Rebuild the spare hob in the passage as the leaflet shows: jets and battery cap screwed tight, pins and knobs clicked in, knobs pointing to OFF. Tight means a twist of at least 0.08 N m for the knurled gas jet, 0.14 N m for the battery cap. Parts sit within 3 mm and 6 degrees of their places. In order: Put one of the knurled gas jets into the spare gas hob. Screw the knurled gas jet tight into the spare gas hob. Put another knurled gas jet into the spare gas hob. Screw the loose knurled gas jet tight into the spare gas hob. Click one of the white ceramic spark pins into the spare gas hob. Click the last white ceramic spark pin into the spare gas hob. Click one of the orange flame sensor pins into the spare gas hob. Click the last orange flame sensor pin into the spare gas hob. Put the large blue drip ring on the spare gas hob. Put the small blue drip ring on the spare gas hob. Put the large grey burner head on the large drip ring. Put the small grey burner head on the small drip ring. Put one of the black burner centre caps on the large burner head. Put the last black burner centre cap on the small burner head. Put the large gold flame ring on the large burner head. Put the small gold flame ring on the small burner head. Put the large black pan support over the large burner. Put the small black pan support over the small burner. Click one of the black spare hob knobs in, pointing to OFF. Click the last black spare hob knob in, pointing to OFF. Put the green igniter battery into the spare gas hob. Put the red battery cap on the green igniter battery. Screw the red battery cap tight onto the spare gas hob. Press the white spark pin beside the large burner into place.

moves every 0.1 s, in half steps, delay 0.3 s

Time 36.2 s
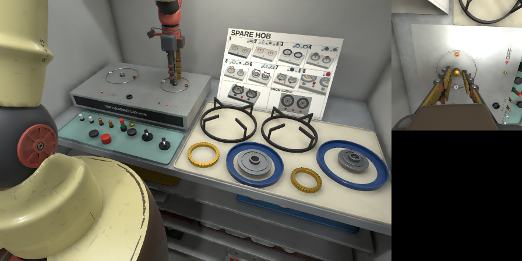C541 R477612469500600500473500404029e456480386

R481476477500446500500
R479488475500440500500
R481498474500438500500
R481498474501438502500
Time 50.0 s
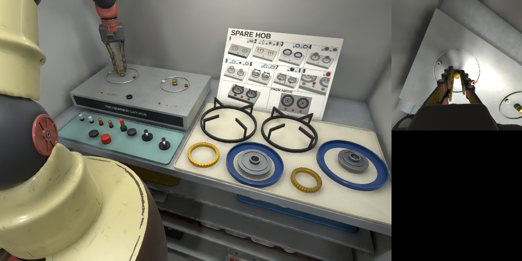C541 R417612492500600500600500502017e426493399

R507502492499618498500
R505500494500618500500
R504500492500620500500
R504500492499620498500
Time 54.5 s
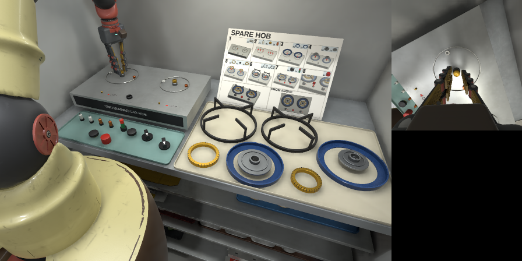C541 R417612490500600500559500581026e426492398

R502496496501386502500
R502496496503392500482
R502496496503432500500
R500496497500474500500
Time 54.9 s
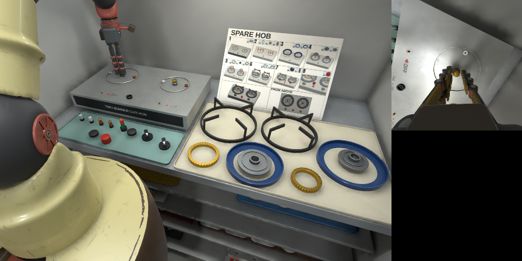C541 R417612490500600500469500595026e426492398

hold
R502496499
hold
hold
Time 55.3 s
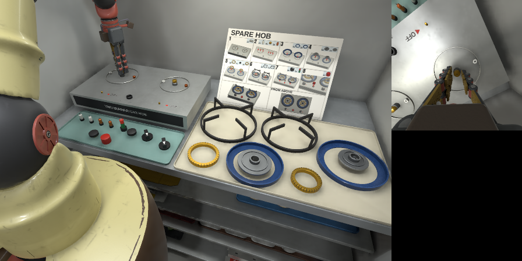C541 R417612490500600500433500574020e426492398

hold
hold
hold
R503496498500548500500
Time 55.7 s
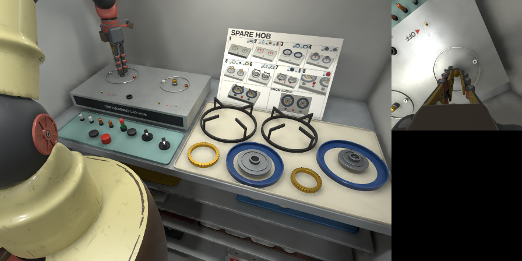C541 R417612490500600500433500575016e426492398

R503496498500594500500
R503496498500614500500
R502496496499616498500
R502496496499616498500
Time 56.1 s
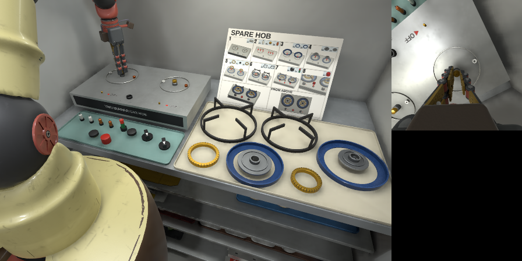C541 R417612490500600500443500582016e426492398

R502496496499616498500
R502496496500616500500
R502496496498616501500
R502496496498616501500
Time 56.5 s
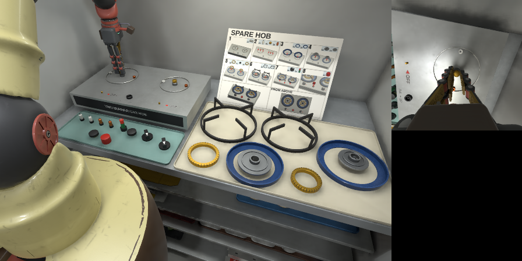C541 R417612490500600500523500597016e426492398

R502496496497614500500
R502496496497614500500
R502496496500616500500
R502496496500616500500
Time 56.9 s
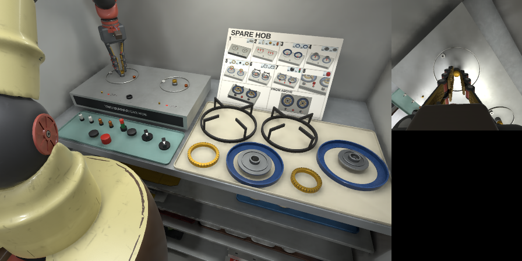C541 R417612490500600501593500538016e426492398

R500496497500614500500
R500496497498614501500
R500496497500616500500
R502496499499616498500
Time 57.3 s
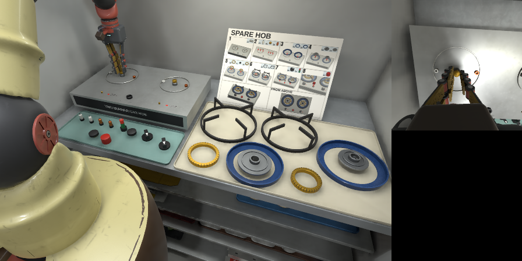C541 R417612490500600501594500466016e426491398

R502496499499616498500
R502496499500616500500
R502496499500614500500
R502496499500614500500
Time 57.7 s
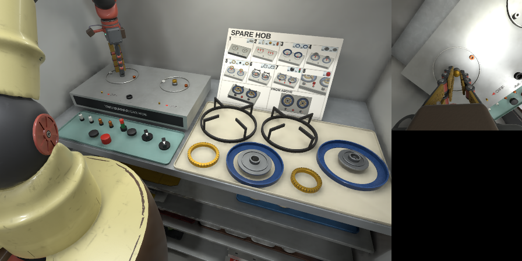C541 R417612490500600500537500407016e426492398

R502496499500616500500
R502496499500616500500
R502496499500608500510
R503496498500568500500
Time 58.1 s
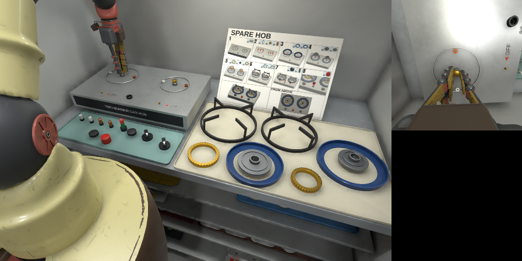C541 R417612490500600500455500410016e426492398

R503496498500526500500
hold
hold
hold
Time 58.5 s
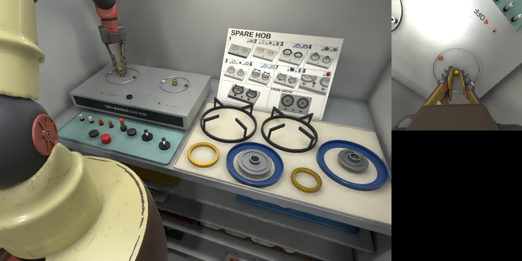C541 R417612490500600500408500461016e426492398

hold
hold
R500496497500452500500
R500496497500406500500
R500496497500386500500
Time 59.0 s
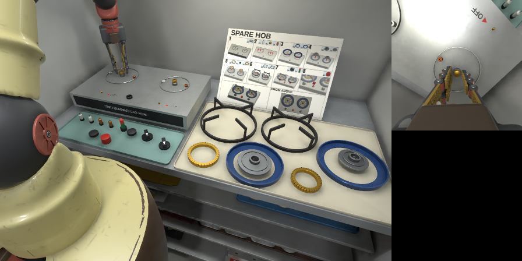C541 R417612490500600500407500463026e426492398

R500496497501386502500
R502496496501386502500
R503496498501386502500
R503496498501384502500
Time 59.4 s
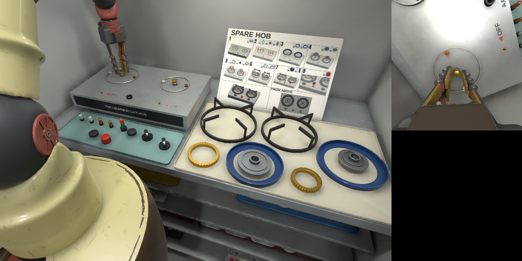C541 R417612490500600500448500415026e426492398

R502496499501384502500
R500496497503386500500
R500496497502386499500
R502496496500384500500
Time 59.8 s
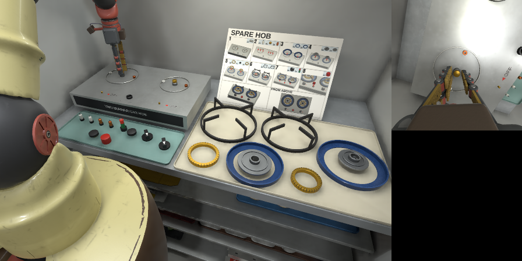C541 R417612490500600500529500404026e426492398

R502496496500384500500
R503496498501386502500
R500496497501386502500
R500496497501384502500
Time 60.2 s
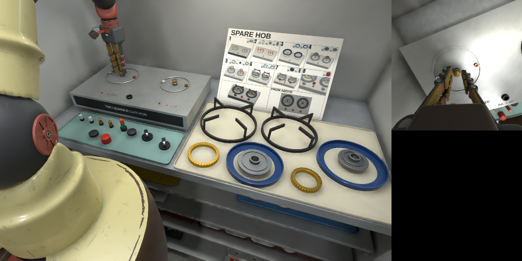C541 R417612490500600500586500449026e426492398

R500496497502384499500
R503496498502386499500
R500496497501386502500
R500496497501386502500
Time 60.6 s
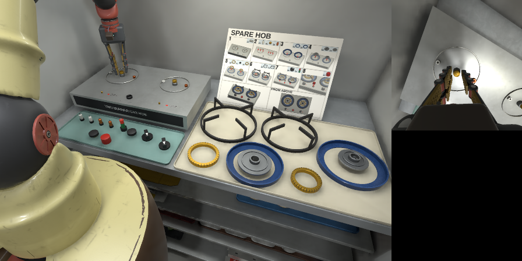C541 R417612490500600500595500530026e426492398

R503496498500384500500
R502496496500384500500
R500496497501386502500
R500496497501386502500
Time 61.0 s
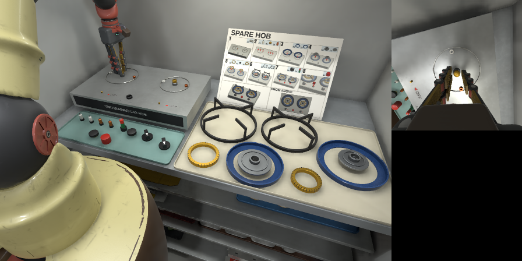C541 R417612490500600500542500591026e426492398

R502496496503392500481
R502496496503432500500
R500496497500474500500
R502496499
